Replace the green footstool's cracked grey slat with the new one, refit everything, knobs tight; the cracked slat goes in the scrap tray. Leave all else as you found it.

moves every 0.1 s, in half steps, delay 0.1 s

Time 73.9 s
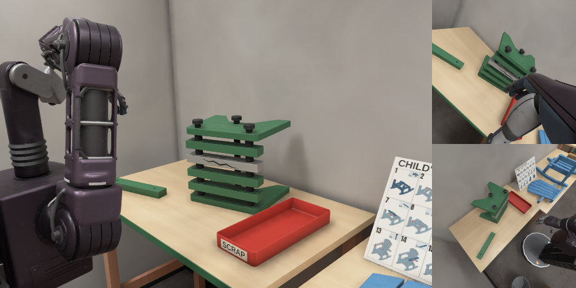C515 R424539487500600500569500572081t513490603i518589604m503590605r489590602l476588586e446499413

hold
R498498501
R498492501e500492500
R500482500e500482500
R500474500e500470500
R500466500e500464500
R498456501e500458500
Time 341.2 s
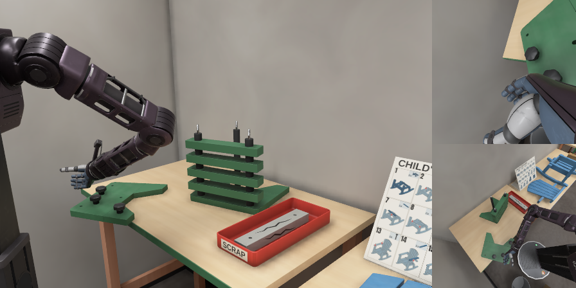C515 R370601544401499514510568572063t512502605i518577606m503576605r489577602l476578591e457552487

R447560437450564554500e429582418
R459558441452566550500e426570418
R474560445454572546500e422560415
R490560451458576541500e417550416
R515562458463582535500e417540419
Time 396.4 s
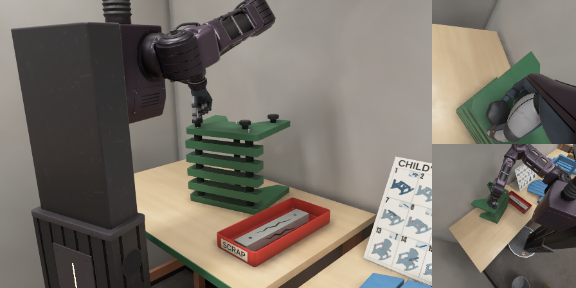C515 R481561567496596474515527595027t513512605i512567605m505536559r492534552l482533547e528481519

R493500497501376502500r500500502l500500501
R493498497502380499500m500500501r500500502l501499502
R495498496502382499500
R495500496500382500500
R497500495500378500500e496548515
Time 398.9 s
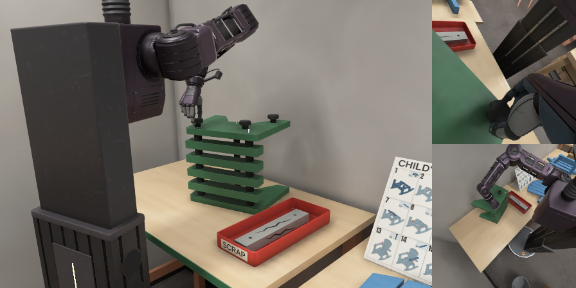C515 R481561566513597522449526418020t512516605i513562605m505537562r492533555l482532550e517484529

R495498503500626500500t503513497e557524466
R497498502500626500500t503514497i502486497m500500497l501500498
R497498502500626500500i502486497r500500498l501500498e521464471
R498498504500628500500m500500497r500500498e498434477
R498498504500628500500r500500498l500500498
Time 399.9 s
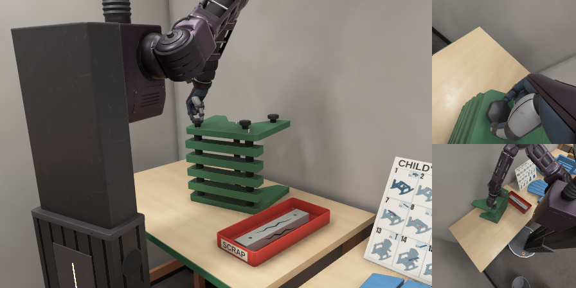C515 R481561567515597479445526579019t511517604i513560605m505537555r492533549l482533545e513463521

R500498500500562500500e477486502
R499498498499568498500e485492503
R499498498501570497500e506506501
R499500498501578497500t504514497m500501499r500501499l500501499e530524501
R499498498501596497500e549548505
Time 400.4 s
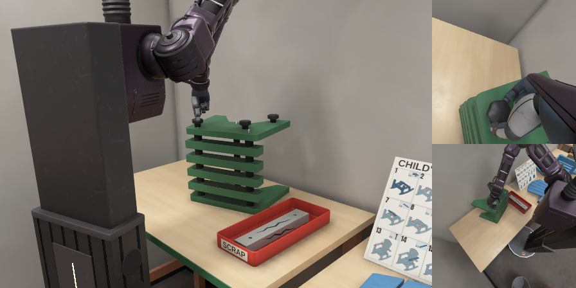C515 R481561567500597474497526597019t511517604i513561605m505537553r491534548l482534544e508460521

R501498497499616498500e557570512
R501498497499624498500e550586519
R501498497499628498500
R499498496499628498500
R498498494499628498500e458504527
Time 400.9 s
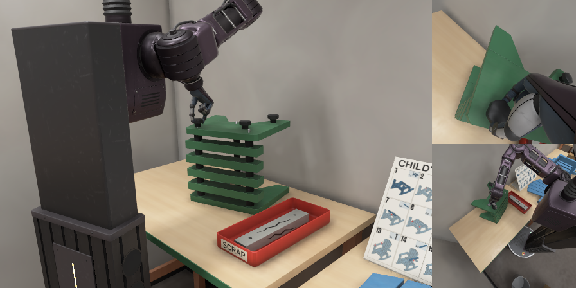C515 R482561566477596486580527553020t512517604i513561605m505538552r492535547l482535543e519475524

R497498495499628498500t504514497r500501499e448490524
R497498495499622498500
R497498495499612498500e465498517
R495500493496600498500e427460514
R496498498499574498500e406442509
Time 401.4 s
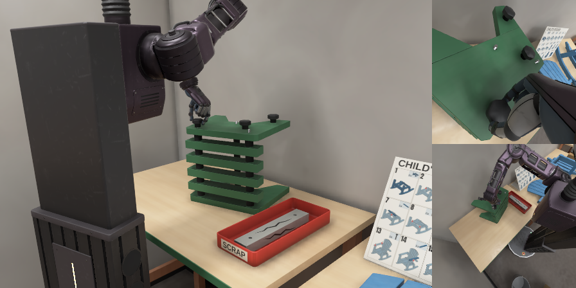C515 R482561566476596511586527457019t513517604i513561605m505538552r492536547l482535543e509476530

R497496502501540497500
hold
hold
hold
R500498500500496500500t501509499i501489498
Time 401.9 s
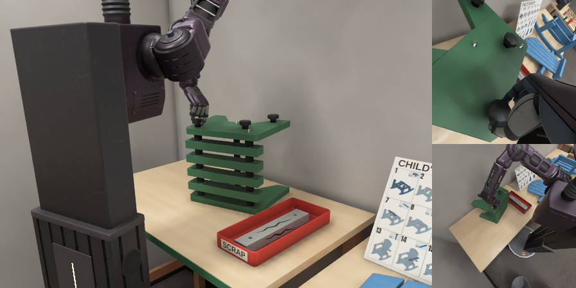C515 R481561566481597517573526436019t513518604i512561605m505538552r492536547l482535543e497468531

R500498500500484500500t501503500i501496500e513502498
R501498502498444501500t500499500i500501500e543518495
R502500503498402501500t500497500i501503500e572536491
R502500506501380502500t499495500i500504500
R499500506503374501500
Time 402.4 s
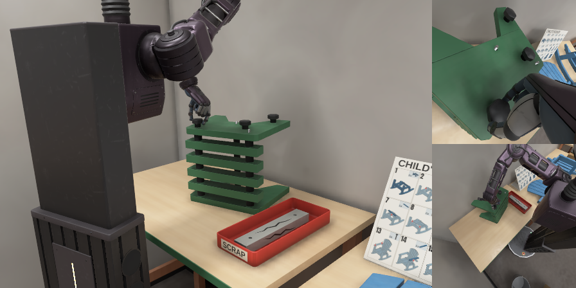C515 R482561566475597505594526476023t514515605i512564605m505538552r492536547l482535543e505472530

R495498503502376499500e547506477
R494498502500374500500e568528472
R495500503500374500500m500499504r500500502l500500502e580544469
R498500504500376500500t499500500m500498506r500499503l500499503e574544466
R497500502502376499500m500499507r500498506l500498505
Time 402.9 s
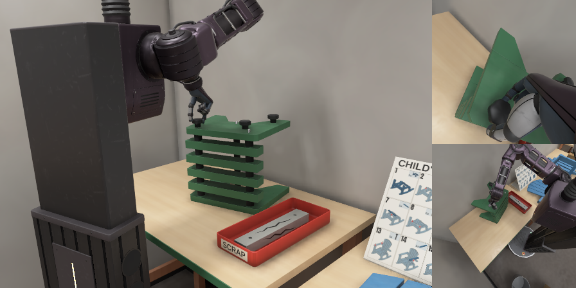C515 R481561567483596480563526573027t514512605i512566606m505537554r492535548l482535544e520477524

R493500500500374500500m500500505r500499505
R490500500500374500500m500500504l501499503e533510474
R492500498500376500500r500500502e524508481
R493500497500378500500r500500502l501500501
R493500497501382502500l500500501
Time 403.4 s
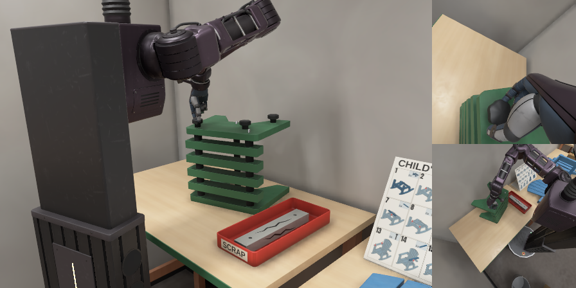C515 R481561566510596476464526590027t513512605i512566606m505536562r492534554l482532549e531482517

R495498496501382502500
R495498496500382500500r500500501
R497500495502378499500
R497500495500374500500e482544527
R497500495500374500500e470520533
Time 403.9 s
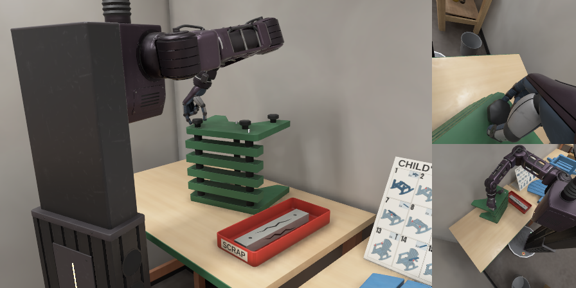C515 R481561566525597496404526515027t513512605i512566606m505536562r492534555l482532550e534494518

R495500493500372500500e457494540
R498500494502372499500e448470541
R501498494502372499500e443454537
R502498496502372499500e436444534
R501498497500376500500e439450528
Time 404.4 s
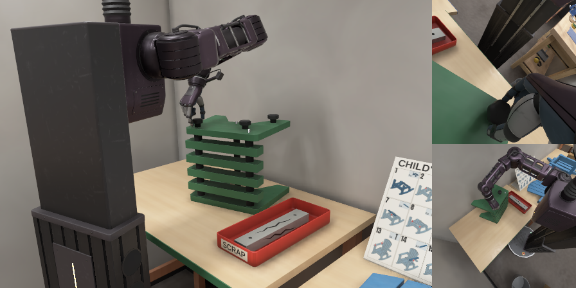C515 R481561566515597521445526421027t513512605i512566606m505536562r492534555l482532550e523492526

R502498499500410500500
R499500498500456500500e483488507
hold
hold
hold
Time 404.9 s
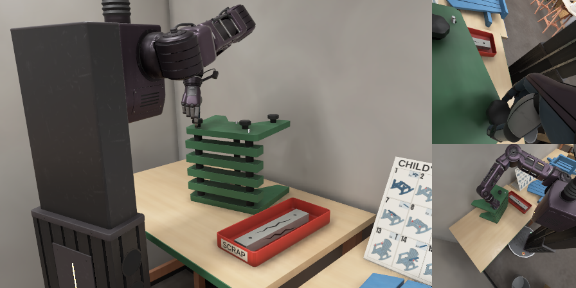C515 R481561566502597526492526404027t513512605i512566606m505536562r492534555l482532550e515485530

R497498499500504500500t500505500i501495500
hold
R499500498500506500500t500505500i500494500
R497500499500516500500t500505500i500495500
R496500501500556500500t500503499i500496499e510498493
R494500502500598500500t501508498i501492498m500500499r500500498l500501499
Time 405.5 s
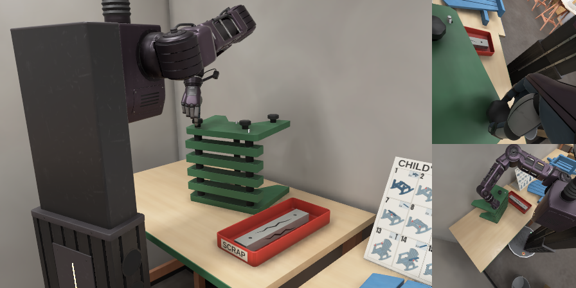C515 R481561566503597526486526404020t512516605i513562606m505536562r492534555l482532550e515485530

R494500502500620500500t502513497i502487497m500500497l501500498e539504475
R494498502500626500500t502513497i501486497r500500497l501500498e552516469
R495498503500626500500t502513498m500500497l501500498e554518465
R497498502500624500500m500500497r500500498l501500498
R498498504500624500500r500500498l500500498e518462473
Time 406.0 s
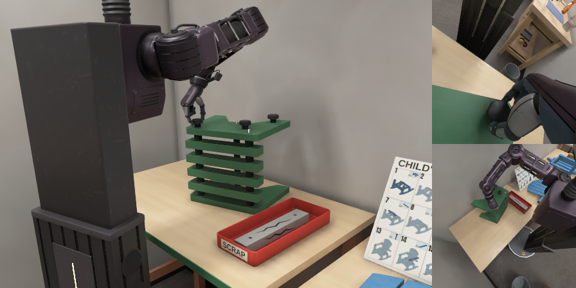C515 R481561566523597511413526459019t512517604i513561605m505536559r492534553l483533548e525487524

R498498504500626500500t502513497m500500497r500500498l500500498
R498500504500626500500e466412490
R498500504500620500500m500500497r500500498l500501498
R499498503500600500500
R498498501500578500500
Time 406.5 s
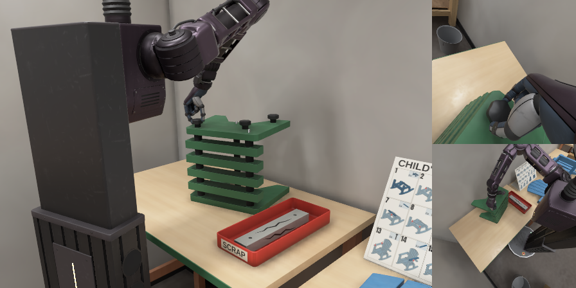C515 R481561566521597485422526557018t512517604i512561605m505536555r492534550l482533545e521471520

R498498501500562500500m500501499r500501498l500501499e437458507
R500498500499558498500e465478502
R500498500499564498500e480488502
R500500500500572500500e490496502
R500500500500576500500m500501500r499501499e513510501
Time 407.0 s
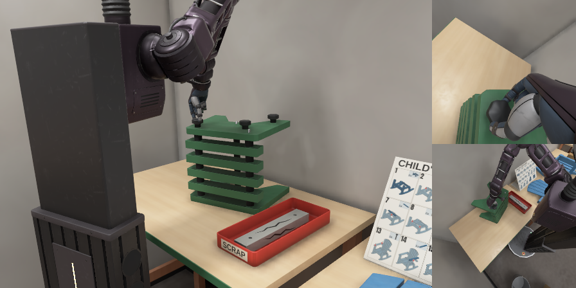C515 R481561567509596475468526591019t512518604i512561605m505537553r492535548l482535543e508460521

R500500500500586500500e542532500
R502500499500604500500e558556506
R502498499500618500500e558574511
R502498496500626500500e540580519
R502500496499628498500
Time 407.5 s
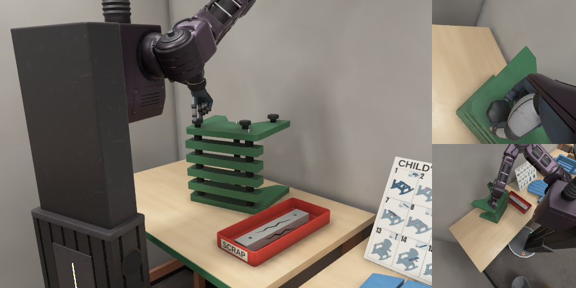C515 R482561567488597477545526586019t512517604i512561605m505538553r491535547l482535543e517470522

R501500494499628498500e469516529
R498498494499626498500e455498526
R498498494500628500500e450488523
R497500495500620500500
R495500493500608500500e469498514
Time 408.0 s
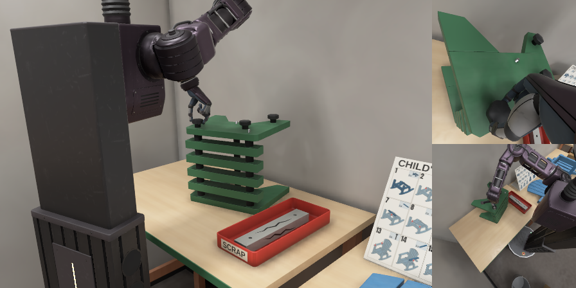C515 R482561566474597500597526498020t512517604i512560605m505538553r491535547l482535543e511475529

R494500492498596501500e426458510
R496498498500568500500e416446505
R496496501502534499500
R497498499
hold
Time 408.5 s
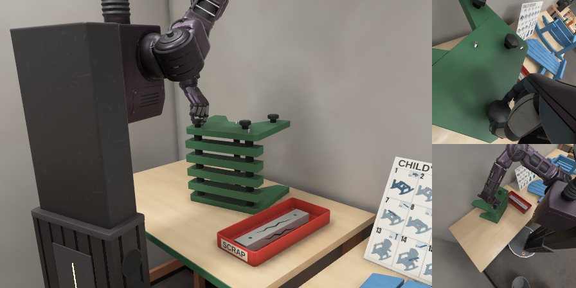C515 R481561566481597517573525436019t513518604i512561605m505538553r491535547l482535543e497468531

hold
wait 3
R501498497
hold
hold
R499498498500496500500t501512498i502488497r500501500
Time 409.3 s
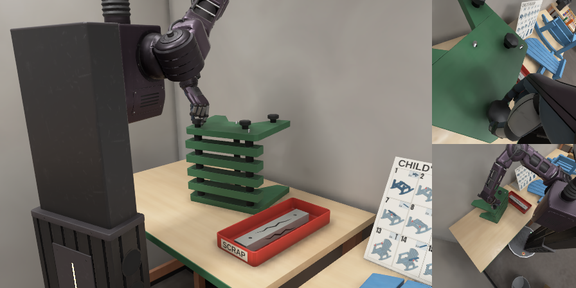C515 R482561566481597517573525436019t513517604i512560605m505538553r491535547l482535543e497468531

R499498498500484500500t501505499i501495499e510502498
R502500499498444501500t500499500i500501500r500499500e543518495
R501500502499404503500t499498500i500503500r500499500e574534490
R501500504501380502500t499496500i500505500
R501498504503376501500t499496500
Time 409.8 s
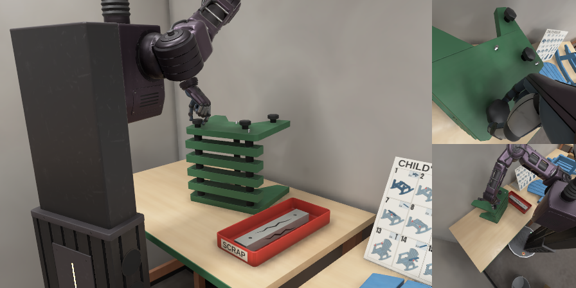C515 R482561566475597505594526476023t514515604i512563605m505538553r491535547l482535543e505472530

R495498503502376499500e550508477
R494498502500376500500e569530474
R495500503500376500500t499500500i500501500m500499503r500500502l500500501e576542469
R498500504501374502500m500498506r500499503l500499505e571542465
R495500503501376502500m500498506r500499506
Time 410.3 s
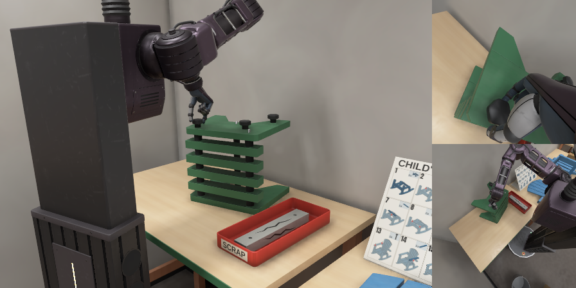C515 R482561566483597480564526572028t513511604i512566605m505537554r491535548l482535544e520477524

R493500500500374500500t500501500m500500505l500499502
R490500500500374500500m500501504l500500501
R492500498500376500500r500500502l500500501e525510480
R493500497500380500500m500500502r500500502
R493498497502382499500l501500501
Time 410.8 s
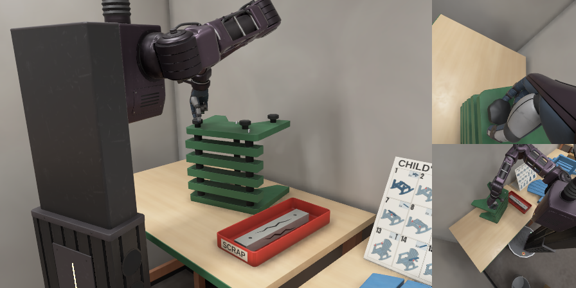C515 R481561566509596475466527590027t512512604i512567605m505537562r492534554l481533548e531482517

R493500497503384501500l501500501
R495500496500380500500
R497500495500378500500
R497500495500374500500l500499501e488544521
R498500494500374500500e473524531
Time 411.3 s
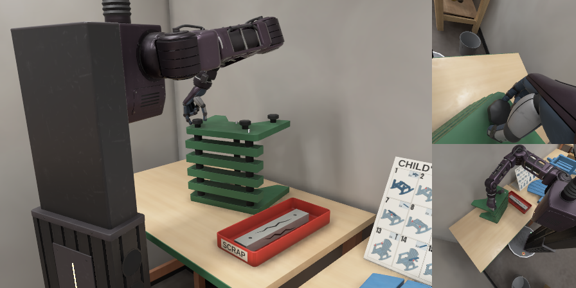C515 R481561566525597496405526517027t512512604i512567605m505536562r492534555l482533549e534494518

R497498495500372500500e462502536
R498500494500372500500e451476539
R499500496502374499500e441450538
R502498496502374499500e440442532
R502498496502376499500e439444528
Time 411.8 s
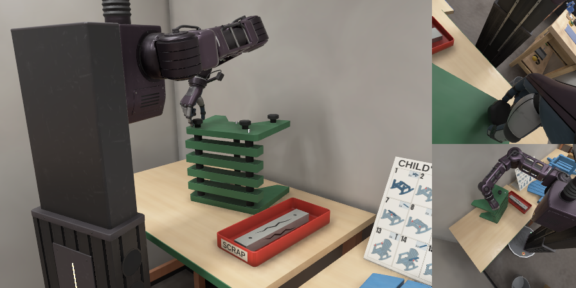C515 R481561566515597521442526422027t512512604i512567605m505536562r492534555l482532550e524492526

R501500497500410500500
R499498498500456500500e480486509
hold
hold
hold
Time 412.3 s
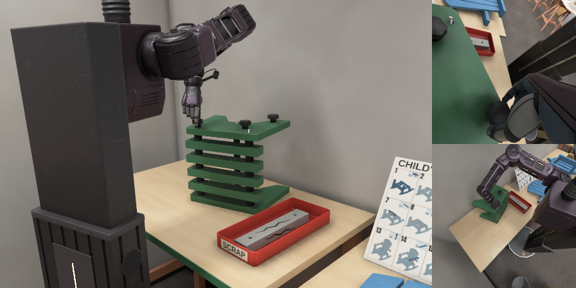C515 R482561566502597526489526404027t512512604i512567605m505536562r492534555l482532550e515484530

R497500499500502500500t500505500i500495500
R496500501500506500500
R496500501500508500500t500505500i500495500
R497500499500516500500t500499500i500495500
R497500499500552500500t500501500i500498500e510498493
R494500499500590500500t501507499i501493499m500500499r500500499l500500499
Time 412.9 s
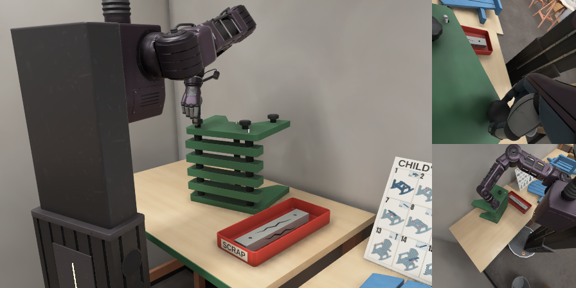C515 R481561566504597525483526405021t512515605i512562605m505536562r492534555l482532550e515485530

R494500502500612500500t502513498i502489498m500500497r500500497l501500498e537504477
R495500503500618500500t502515497i502487497e549520473
R495500503500618500500t502515497i501486497m500500497l501501498e550522470
R495498503500616500500m500500497r500500498l501500498
R496498505500618500500t502513497i501487497r500500498
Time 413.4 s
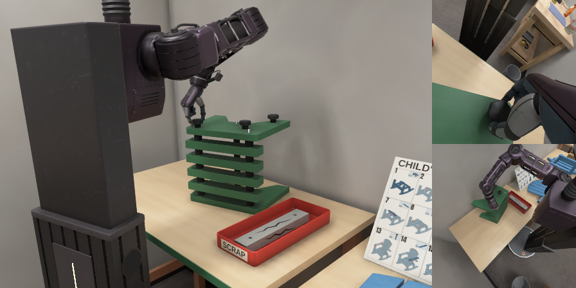C515 R481561566523597512414526455019t512517604i513561605m505537559r492534553l483533548e525487524

R496498505500618500500t501511498i501489498m500500497r500500498l500500498e502444479
R498500504500616500500t501510498i501490498r500500498l500500498
R501500504500614500500t501512498i501488498m500500497r500500498e478436489
R501500504500614500500t501507499i501492499r500501498l500501498
R499500503500614500500t501506499i500493499m500501499l500501499
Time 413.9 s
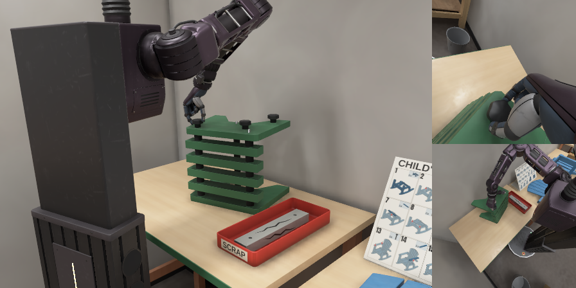C515 R481561566523597487417526549019t512517604i513561605m505537555r492533550l482533545e525475519

R499498503500594500500l500501500e395418517
R499498503500574500500m500500501r500501500e437458507
R501498502500558500500t502508499i501492498m500500501e475486503
R503500501500556500500t504510498i501491498e496498501
R502498499500554500500t503512498i501489498m500500499r500501499l500501499e514510500
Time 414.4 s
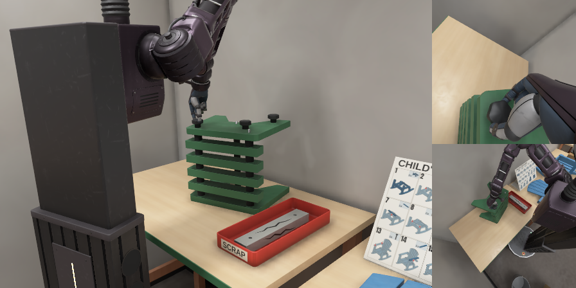C515 R481561567508597475473526593021t511516604i512561605m505537555r492535549l482534544e507460521

R502498499500554500500t503513498i501488498e530520498
R502498499500554500500t503514497i501486497m500501498e534526500
R502500499500554500500t504514497r499501499e533530502
R502500499500554500500e531534503
R502498499500552500500e525534505
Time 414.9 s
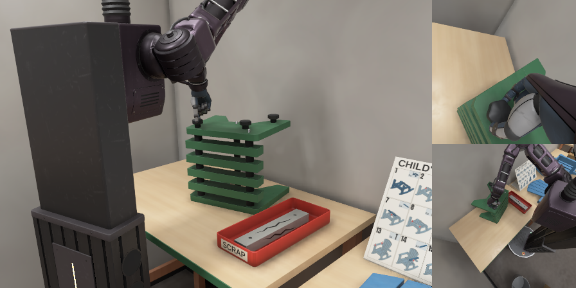C515 R481561567495597475517526595020t512517604i513561605m505538553r492536548l482535543e514465522

R500498500500542500500i501486497e518526505
R499498498500528500500e511520505
R499498498499520498500
R499500498499518498500e507514503
R497498499500496500500e502500499
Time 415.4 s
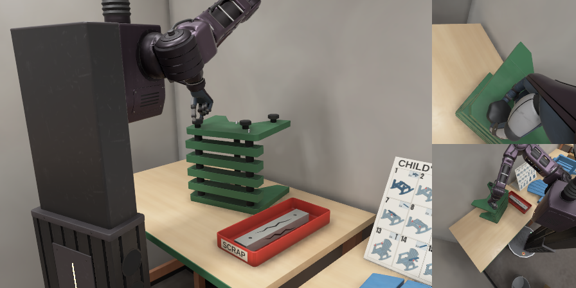C515 R482561567488597478546526585021t511517604i513561605m505538553r491537547l482535543e518471523

hold
R499498498t506515497
hold
hold
R497498499500486500500t503511498i501490498e514510495
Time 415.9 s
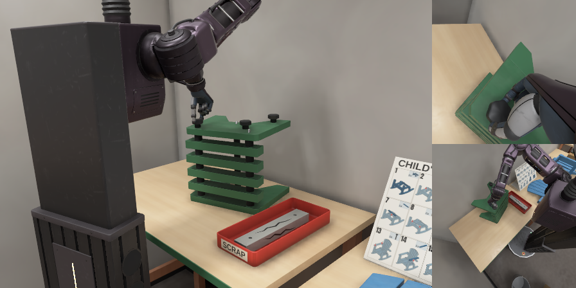C515 R482561567488597477545525586021t513516604i513561605m505538553r491537547l482535543e518471522

R497498499500474500500t501504500i500497500e528522491
R497498499500478500500t500499500i500501500
R497498499500490500500t499497500i500503500e517518496
Rt498495500i500505500e513516498
Rt499490500i500510500m500499504r500498503l500500502e513516498
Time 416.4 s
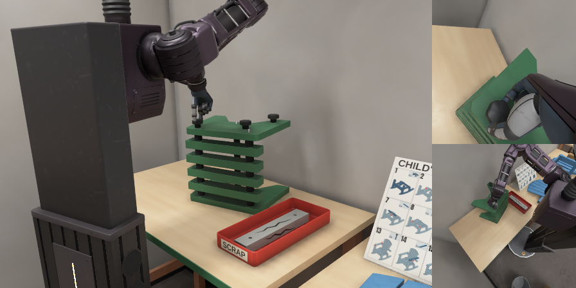C515 R482561567491597476533525591024t513514605i512563605m505538553r491537547l482535543e522474521

R497492499t499493500i500508500m500498506r500499503l500498504
R497486499t500496500i500504500m500499506r500499504l500499503
R497476499m500500505l501498503
R499468498m500500504l501499503
R510454493502506499500r500500502
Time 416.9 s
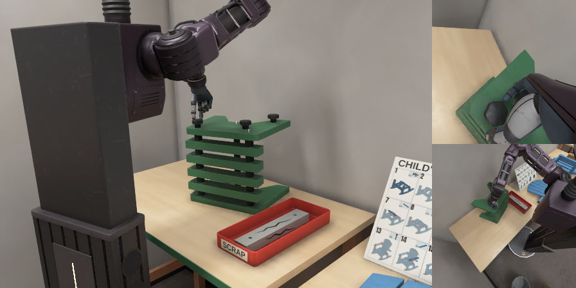C515 R482558567491597476533525591035t512507605i512571606m505537560r491535552l482533547e524475520

R528448488505514497500
R563462476509524496500r500500502l500500501
R594484464513530494500
R615502455512534492500
R616508456510534490500r500499501e566520423
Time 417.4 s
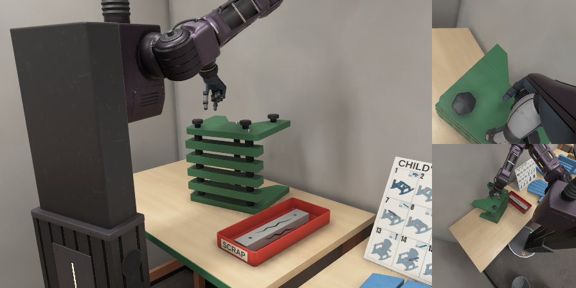C515 R496549562491598485549518585035t512507605i512571606m505536562r491535554l482533550e531469509

R606512460510530490500e559530427
R591514466509526492500e544526438
R565520474507520493500
R542524483504514495500
R519520492
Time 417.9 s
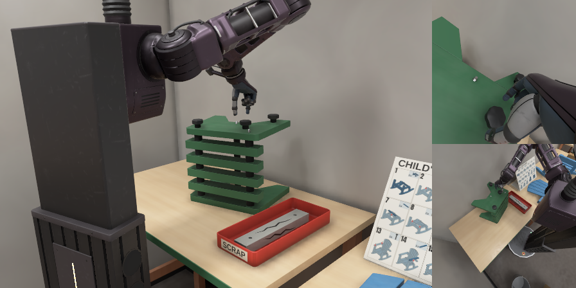C515 R520554553494600494568508573035t512507605i512571606m505536562r491534555l482533550e544475493

hold
R497500499
hold
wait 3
R497500502
hold
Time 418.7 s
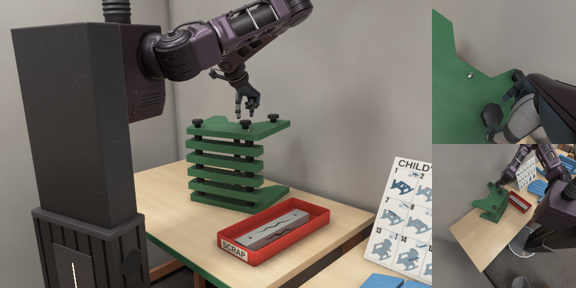C515 R522555553495600495569507572035t512507605i512571606m505536562r491534555l482533550e546477492

hold
hold
R497512499500504500500t500504500i500496500
R499524498500506500500
R500528500i500496500
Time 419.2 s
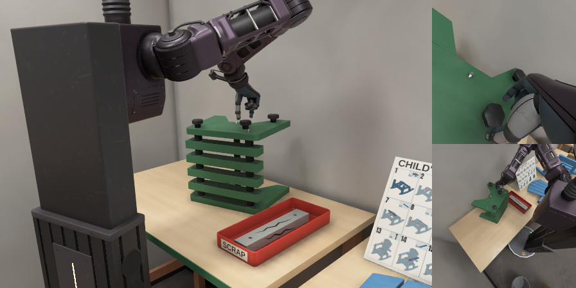C515 R522557553495600495571507570032t513508605i512569606m505536562r491534555l482533550e546478492

R498520501t500500499i500499500
R497510499t500505499i501494499m500500499
Rt500502500i500499500m500500501
hold
R497500499m500500501
Ri500501500
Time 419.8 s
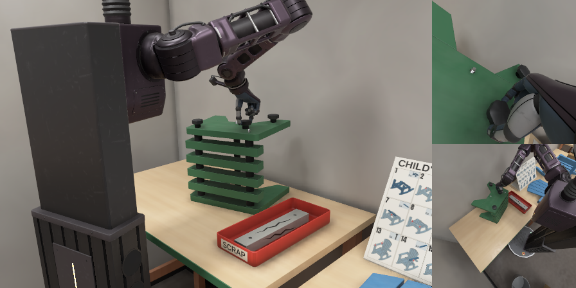C515 R522561553495600495571507570027t513512605i512566606m505536563r491534555l482533550e546481494

Rt500505500i500494500
hold
Rt500505500i500494500
Rt500504500i500496500
Rt500501499i500497499
Rt500506499i501492498m500500498r500500499l501500499
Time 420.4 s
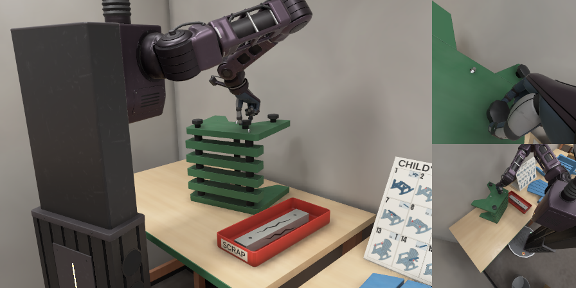C515 R522561553495600495571507570020t513516605i512561606m505536563r491534555l482533550e546481494

Rt501512498i502487497m500500497r500500497l501500498
Rt501514497i502487497
R497496499t501515497i502487497m500500497l501500498
R497492499m500500497r500500498l501500498
R497486499t501514497i501486497r500500498
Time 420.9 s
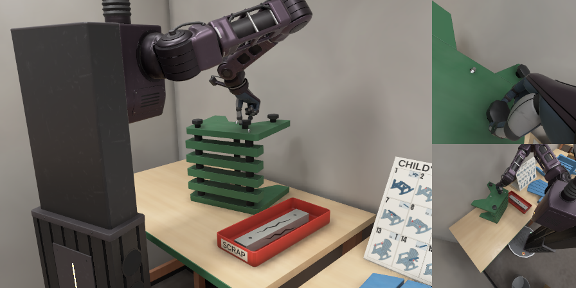C515 R522561553495600495571507570018t513517604i513559605m505536560r491534552l482533548e546481494

R497480499m500500497r500500498l500500498
R497482499
Rm500500497r500500498l500500498
hold
hold
